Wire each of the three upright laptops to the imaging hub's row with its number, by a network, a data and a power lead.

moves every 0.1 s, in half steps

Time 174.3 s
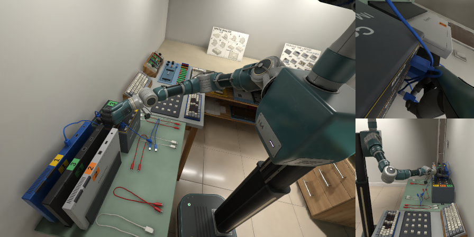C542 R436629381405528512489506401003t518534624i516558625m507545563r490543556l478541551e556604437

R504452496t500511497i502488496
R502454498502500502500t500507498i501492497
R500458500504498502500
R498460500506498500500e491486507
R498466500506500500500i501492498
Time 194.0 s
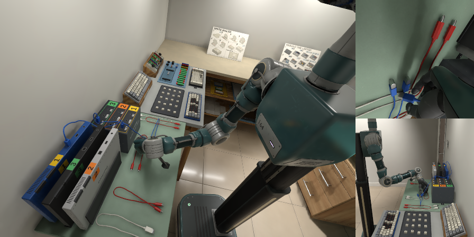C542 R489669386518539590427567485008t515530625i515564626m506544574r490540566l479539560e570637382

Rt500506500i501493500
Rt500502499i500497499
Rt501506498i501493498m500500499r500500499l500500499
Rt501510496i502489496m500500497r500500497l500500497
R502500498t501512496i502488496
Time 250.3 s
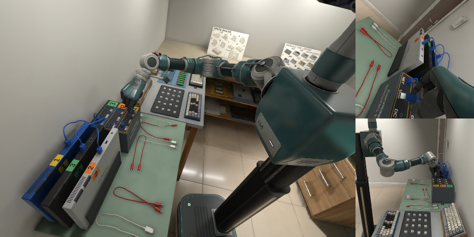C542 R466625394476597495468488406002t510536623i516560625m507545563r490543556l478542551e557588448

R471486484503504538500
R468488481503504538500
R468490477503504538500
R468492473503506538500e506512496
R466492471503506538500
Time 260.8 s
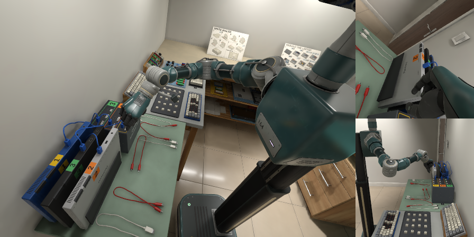C542 R473623363469595496468485407009t515530625i515564626m506543574r490540566l479539560e552590445

R555530413498498476500e469526468
R551534412498496476500
R545538412498496476500
R541542410496498476500
R537544411496498476500
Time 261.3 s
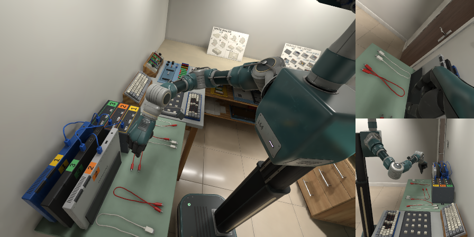C542 R486633341490599493467490406009t515530625i515564626m506543574r490540566l479539560e543599433

R533544409496498476500
R529546409496498476500
R523548408496498476500
R519548408496498474500
R514548407496498472500
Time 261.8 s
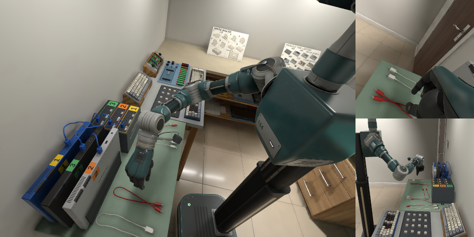C542 R493646317513599490467494406009t515530625i515564626m506543574r490540566l479539560e536609414

R510550405496498470500
R506550405494498470500
R503550407493500468500
R497550416493500468500
R494546424494500470500
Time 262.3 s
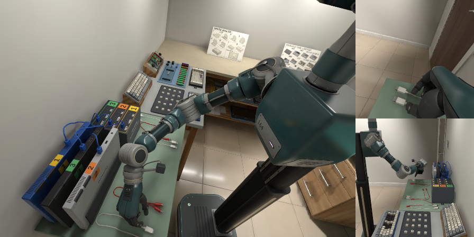C542 R495659292541590485468499405009t515530625i515564626m506543574r490540566l479539560e531615388

R493542440494500474500
R497538458494500480500
R500524478
R502510494500500498500
hold
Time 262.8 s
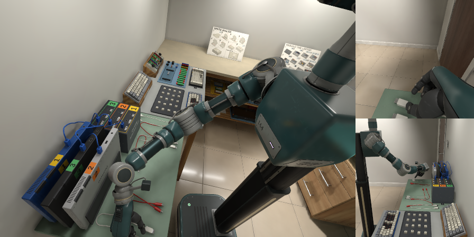C542 R495666283554582482468500405009t515530625i515564626m506543574r490540566l479539560e530615374

R502498500
R504500498t500499500
R514510497498502502500
R526518494496504504500
R526522494496504504500
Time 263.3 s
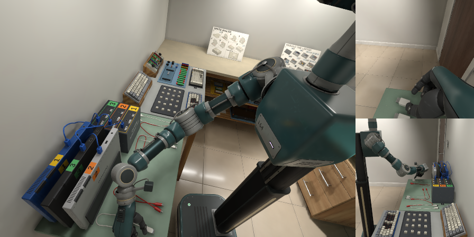C542 R497668282553583480467499406010t515529625i515564626m506543574r490540566l479539560e532617375

R520524496496504504500
R512522497
R508520497
R506516498
R504514498
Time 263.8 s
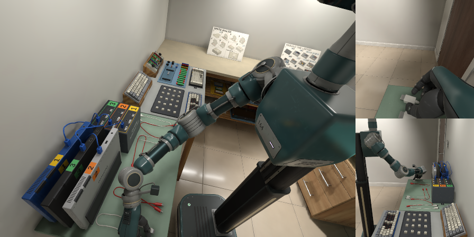C542 R500673282551583478465496406009t515529625i515564626m506543574r490540566l479539560e535620375

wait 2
Rt498500500
R506506500
Rt497501500
Rt497504500i500496500
R506504498t498506500i501494500
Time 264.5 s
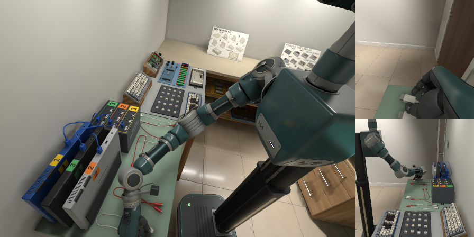C542 R499674282551583478465496406008t517530625i515562626m506543574r490540566l479539560e535620375

R506502498i501494500
Rt499507500i501494500
Rt499504499i501496499
Rt499509497i501492497m500500499r500500499l500500499
Rt500513495i502488495m500500497r500500497l501500497
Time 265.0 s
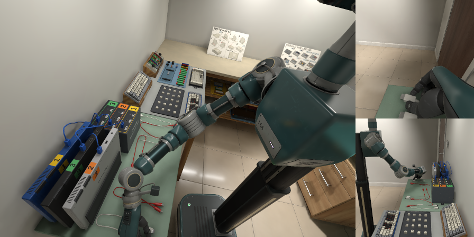C542 R500674281551583478465496406003t516533625i516558626m506543573r490540565l479539559e535620375

R504500500t500516495i502486495
R502486500t501519493i503483493m500500497r500500497l501501497
R500468502t501517494i502485494m500500497r500500497
R500448504t501511497i501490497m500500497l500500498e486486523
R500436506500500502500t500508497i501492497m500500497r500500497l500500498
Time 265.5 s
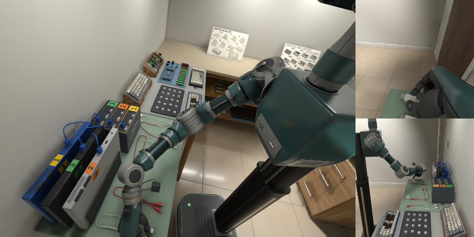C542 R500666282551583478465496406002t516534625i516559626m506544569r490540561l479540555e534619378

R501420512m500500497l500500498
R501408518500500502500t501509497m500500497r500501497l500501498
R502400526500498504500t501510497i501491497m500500497l500501498
R503398532502498506500t502512497i502489497m500500497
R505400538502496506500t501514496i502487496m500501498r499501499l500501499
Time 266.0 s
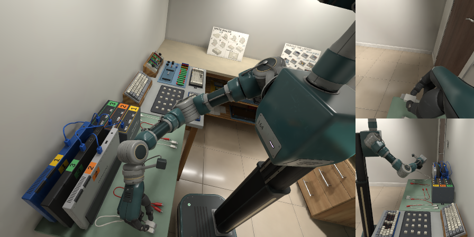C542 R500641289547586479466496406003t516534624i516559626m506544564r490541557l478541552e530614388

R505404542502496506500t502516495i503485494m500501498l500501499
R508406548505496508500t502517494i503483493r500501499
R508408553505496510500t502519493i503482492r500501499e478456550
R509410557505496510500i503482493r500502499
R511416561505496512500
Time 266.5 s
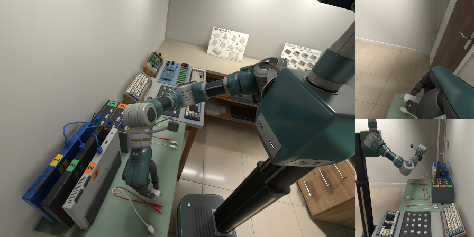C542 R501617303540590484469496405003t516534624i517558625m507545563r490543556l478542551e525604401

R511420565505494514500
R512420569507494513500
R512424571507494515500
R514428573507494515500
R514428575507494517500
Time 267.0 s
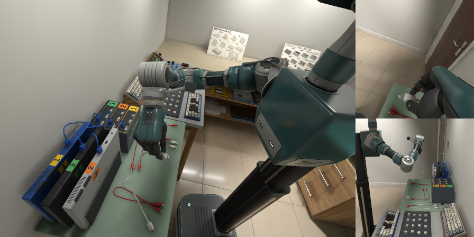C542 R504598323527596490474498403002t517534624i518559626m507545563r490543556l478542551e524593415

R514430577507492517500
R514430577505492518500
R514430577505492518500
R514428575508494519500t503518494
R512426571507494517500
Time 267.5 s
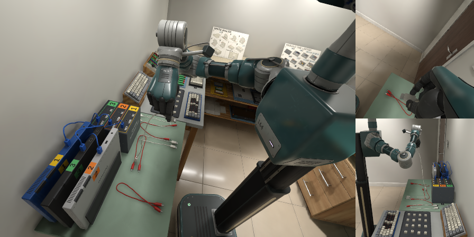C542 R506579344510599497480499402002t517534624i518559626m507545563r490543556l478542551e528581429

R511428563505494516500
R511434555505494514500
R508444544503496512500
R507454534503498508500t502515495i501484494
R505474518502498504500t502510497i500489496
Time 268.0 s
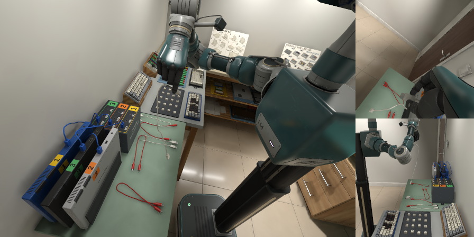C542 R508564357500600500484500401003t518534624i517559625m507545563r490543556l478542551e531571436

R502490504t502508498i500491497
Rt501508498
hold
Rt500509497i501492497
hold
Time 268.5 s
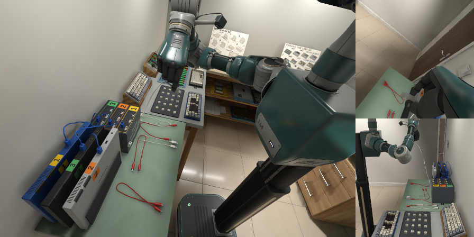C542 R508564357500600500485500401003t519534625i516559625m507545562r490543556l478542551e531570436

hold
hold
hold
hold
Rt499508498
